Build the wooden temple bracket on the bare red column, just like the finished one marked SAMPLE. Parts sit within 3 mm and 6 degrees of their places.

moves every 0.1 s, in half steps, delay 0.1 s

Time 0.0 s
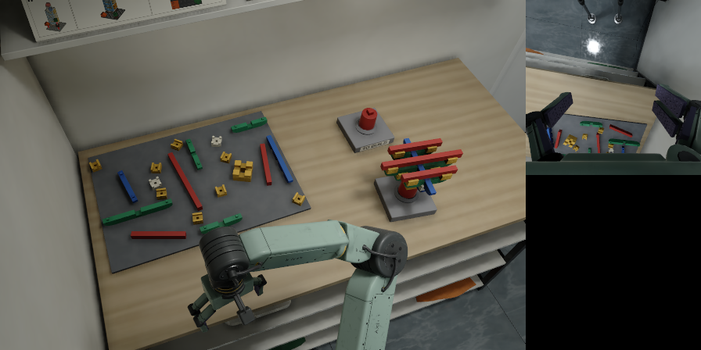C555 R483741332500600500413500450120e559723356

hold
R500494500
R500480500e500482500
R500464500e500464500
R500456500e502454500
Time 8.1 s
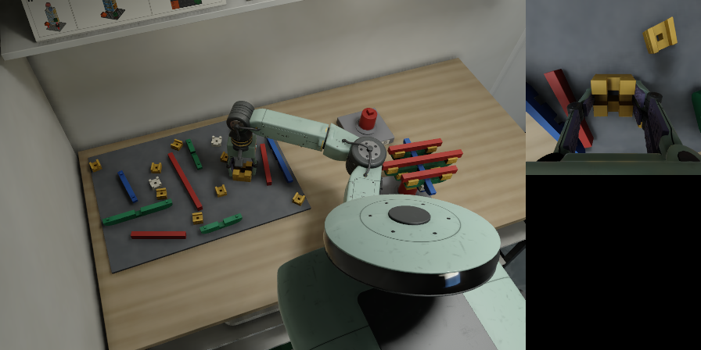C555 R484809470500600499401500510057e568752438

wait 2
R504484502500502500500
R510468505500506500500
R527454512500510500500
R547452520500514500500
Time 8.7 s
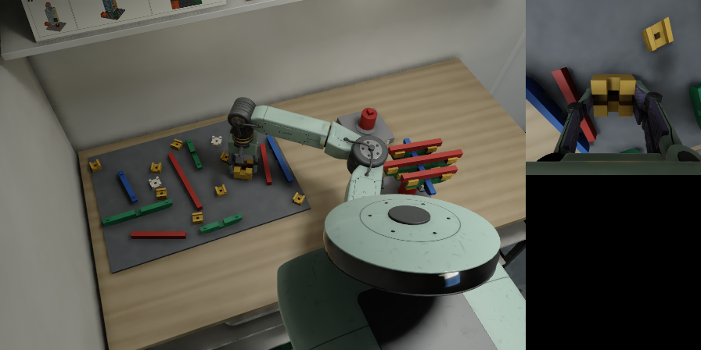C555 R485805471499600499401500513057e569751438

R570450531500520500500
R584454536500524500500
R591458541500528498500
R597462543500530498500
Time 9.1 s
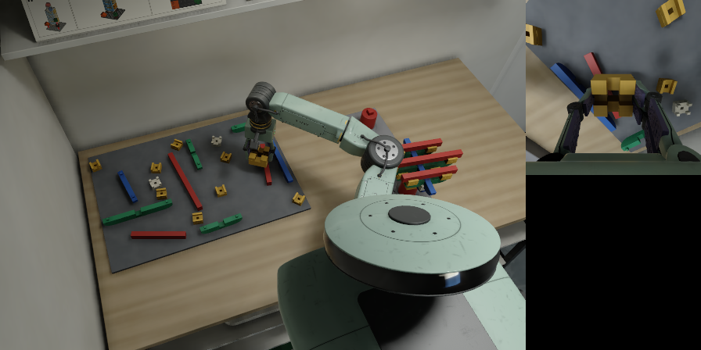C555 R500795477499600500404499527057e577746434

R597466543500530500500
R601468546500532500500
R597472543500532500500
R597474543500532498500
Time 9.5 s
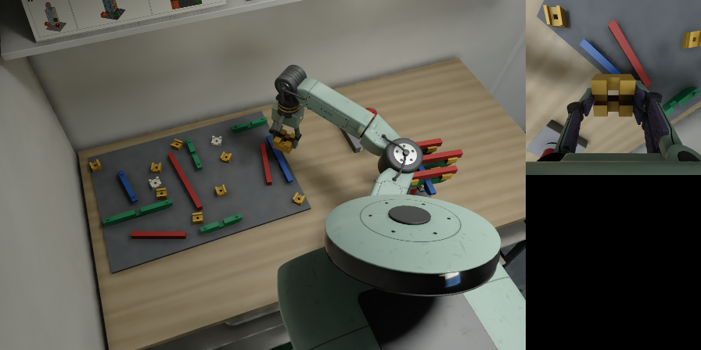C555 R518789485499600500411499545057e587743429

R599476543500534498500
R601476544500534500500
R603478544500534500500
R601480544500532498500
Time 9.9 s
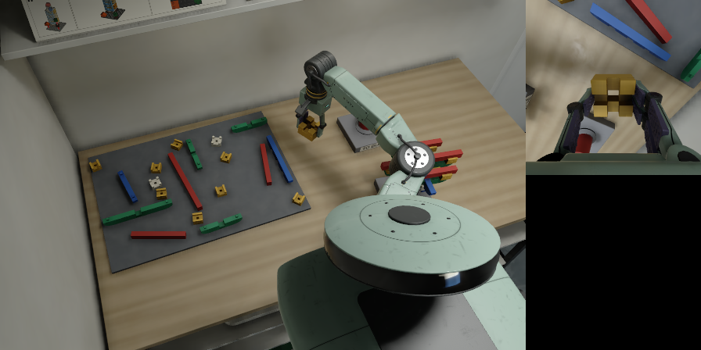C555 R541783496499600499426499567057e594740425

R601482544500532498500
R603482546500532500500
R603484546502532500500
R599486545502530498500
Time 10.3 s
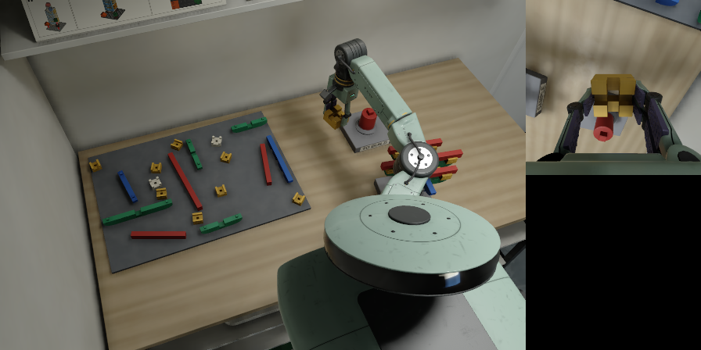C555 R559780504499600499441500581057e595739424

R595488543500526498500
R589492541500524498500
R576496536502520498500
R566500531502516498500
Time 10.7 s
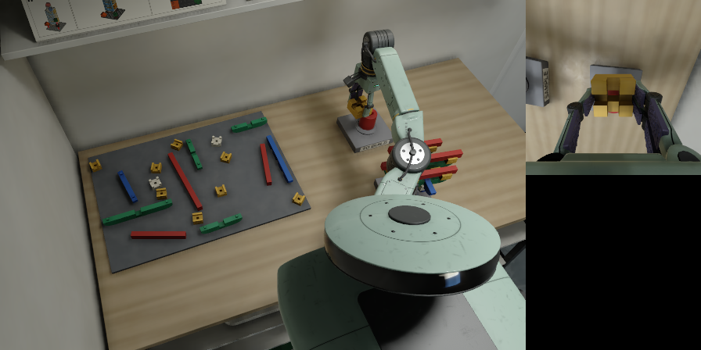C555 R580777513498600499460500592057e591738426

R548506524502510498500
R533512516500508498500
R517514509
R506512504
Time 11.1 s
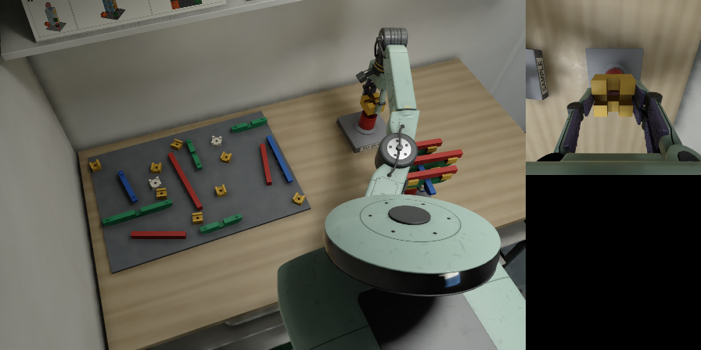C555 R590779518499600499467500594057e584738430

R500510502
hold
R498502500
hold
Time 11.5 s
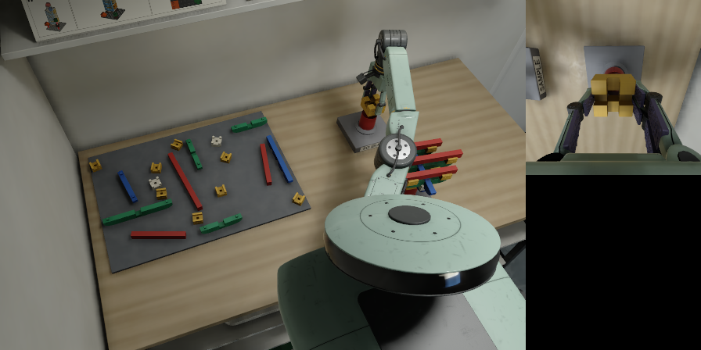C555 R590781518499600499467500594057e584739430

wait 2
R498502502
R496506504
R498508504
R500508502
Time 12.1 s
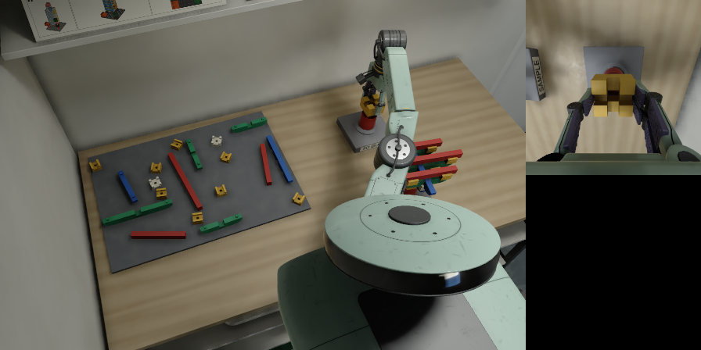C555 R590781518499600500467500594057e583740431

R500508500
R500508498
R500510498
R500510500
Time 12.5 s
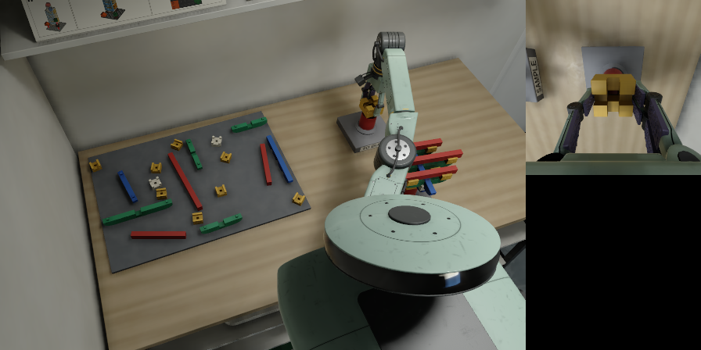C555 R590783519499600499467500594057e584741431

R500512500
R500510500
R500510500
R500510500
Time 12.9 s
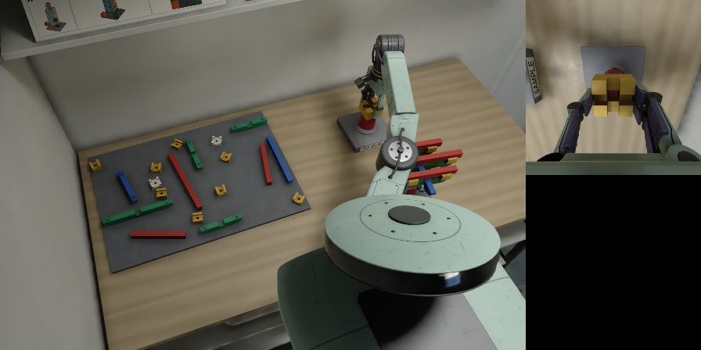C555 R590785518499600499467500594057e585742430

hold
hold
R500504500500500500510
hold
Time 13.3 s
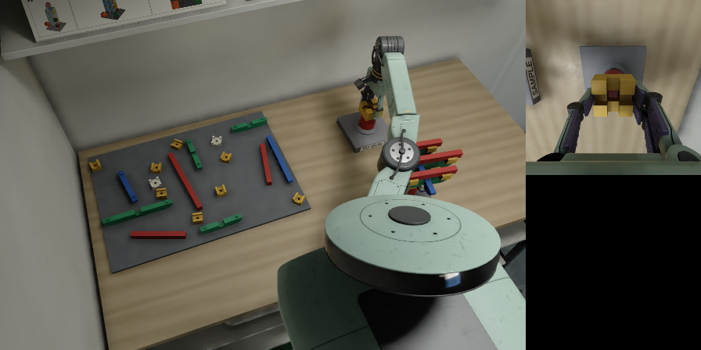C555 R590786518499600500467500594057e586742430

hold
hold
hold
hold
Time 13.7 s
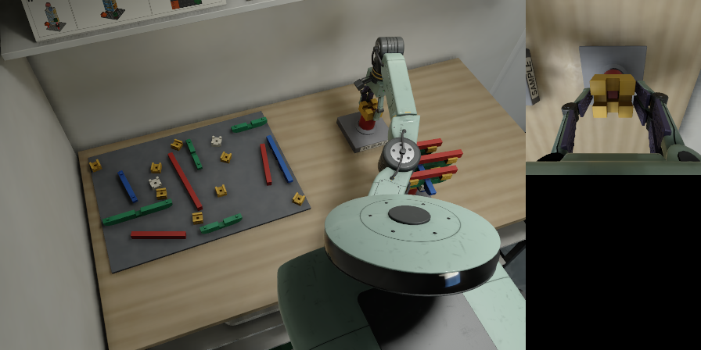C555 R590787518499600500467500594067e587742430

hold
R500482500
R500466500
R498454500
R496458498
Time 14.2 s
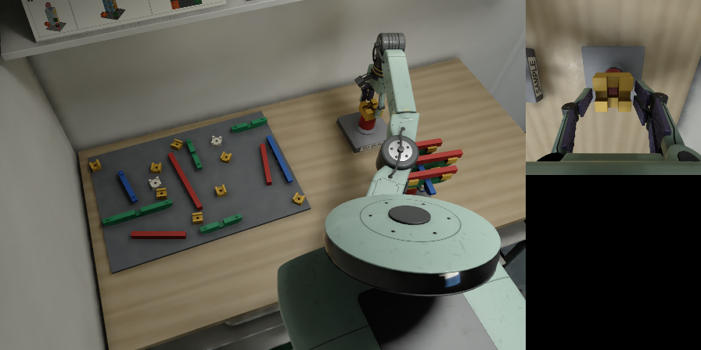C555 R590782518499600500467500594067e585741430

R485466489
R472474478500500500463
R455482463
R439488451
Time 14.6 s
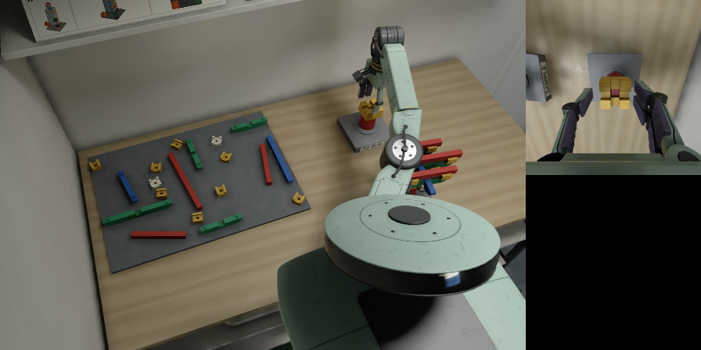C555 R586776515499600500467500594064e587737428

R424492438500498500500
R419496432
R413500429
R411502427
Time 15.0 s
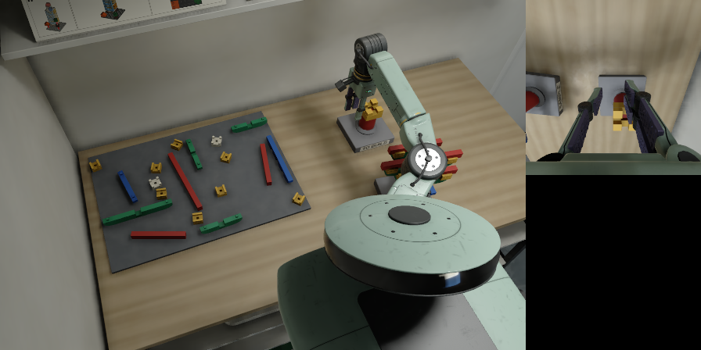C555 R570774502500600501466499594031e599735420

R411504429498498502500
R411506429
R409508429
R411508429
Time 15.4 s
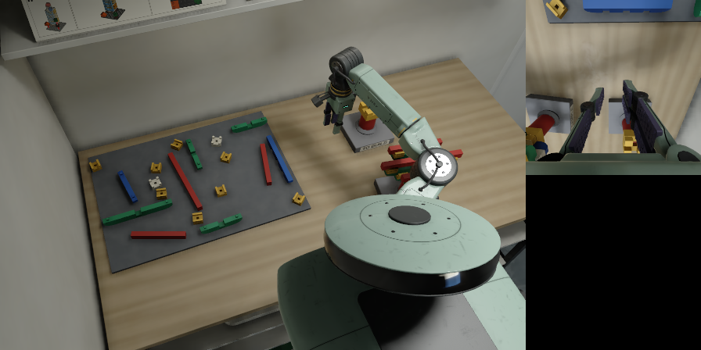C555 R552775488500600501465499594030e604734416

R411508429498498502500
R411510429
R411512429
R411514429498498500500
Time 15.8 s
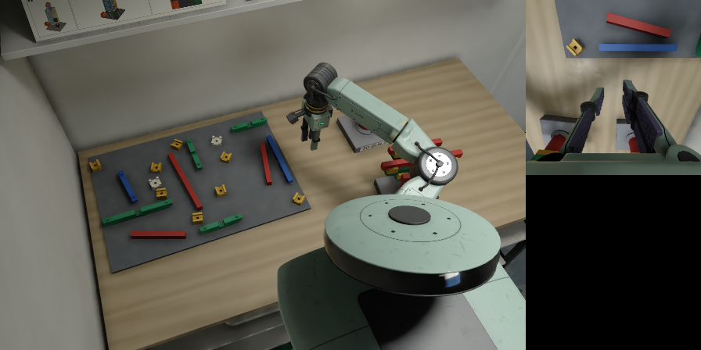C555 R534777473500600501465499594030e603733416

R411516429
R411516431
R411516429
R411518429500498502500
